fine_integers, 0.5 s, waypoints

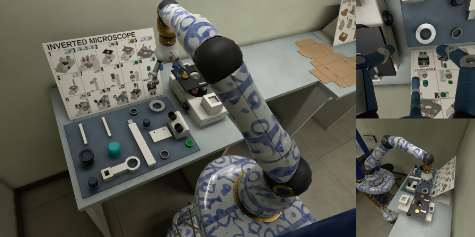R 594 87 181, -3 -3 -100, 57 82 -4, 82, tips 0 -49 147, 42 25 147, -42 24 147. Base. Camera 11 409 754, 50 -37 -78, -44 -89 14
59431,8691,18128,-9406,-29826,634,8172,0,-4923,14687,4200,2453,14661,-4214,2444,14656,0,0,0

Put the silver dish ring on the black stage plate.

58429,11850,7667,-9391,-29780,552,8156,0,-4923,14685,4236,2463,14664,-4248,2455,14658,2,3,-2
